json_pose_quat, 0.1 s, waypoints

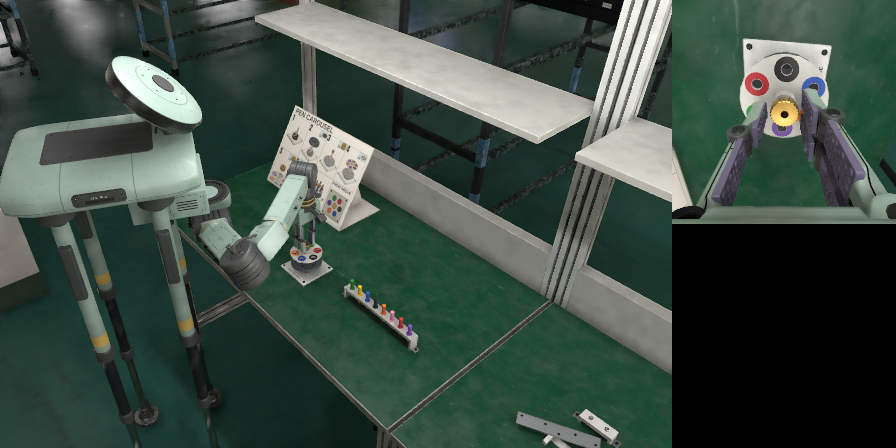R 496 -55 908, 0 0 -100, -88 -47 0, 34. Base. Camera 199 -1408 2013, 22 77 -60, 96 -28 0
{"arm": {"position": [0.496, -0.055, 0.908], "rotation": [0.001, -0.857, 0.516, 0.000], "gripper": 0.034}, "base": [0.000, 0.000, 0.000]}

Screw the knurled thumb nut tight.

{"arm": {"position": [0.496, -0.055, 0.907], "rotation": [0.001, -0.955, 0.297, 0.000]}}
